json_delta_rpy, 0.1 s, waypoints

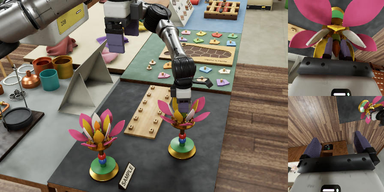R 469 -388 649, 0 0 -100, 0 100 0, 94. L 558 -66 229, 2 -1 -100, 26 -97 1, 21. Base. Camera 761 -1086 975, -28 78 -55, 95 31 -5

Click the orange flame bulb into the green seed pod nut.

{"right": {"position": {"x": -0.2, "y": 0.2, "z": 0.7}}, "left": {"position": {"x": -1.2, "y": -0.2, "z": 4.0}, "rotation": {"roll": -0.2, "pitch": 0.5, "yaw": 0.0}, "grip": 0.13}}
